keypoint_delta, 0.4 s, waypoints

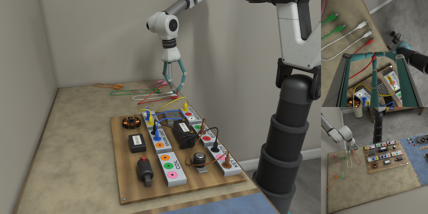R 69 423 1033, 15 99 3, 68 -8 -73, 7, tips 0 -10 198, 8 5 199, -9 5 199. Base. Camera 474, 0 44 90, 100 0 0

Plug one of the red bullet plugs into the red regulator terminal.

R498478499504500495495501505t500512496i483491493m517488492 B500499500
